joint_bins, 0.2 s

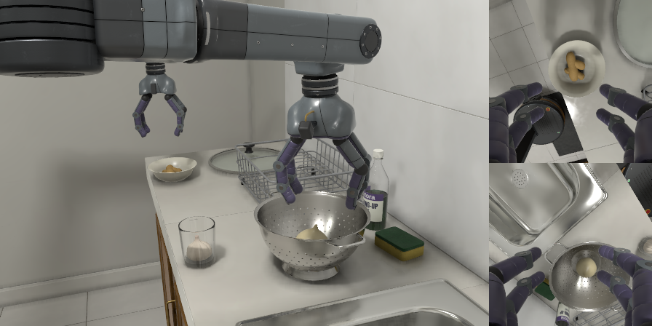R joints 93 33 -102 55 -82 80 61, 765 -212 218, 5 1 -100, -77 64 -3, 88, tips 22 -54 176, 22 53 176, -22 53 176, -22 -53 176. L joints 82 81 -91 80 -90 81 -21, 567 551 174, 1 0 -100, 94 -34 1, 88, tips 22 54 176, 22 -53 176, -22 -53 176, -22 53 176. Torso joints 744. Camera 425 -915 535, 26 91 -32, 96 -28 -3

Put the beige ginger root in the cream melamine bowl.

128 128 128 128 128 128 128 148 128 128 128 128 128 128 128 128 128 128 128 128 129 131 129 133 127 130 131 152 128 128 128 128 128 128 128 128 128 128 128 128 128
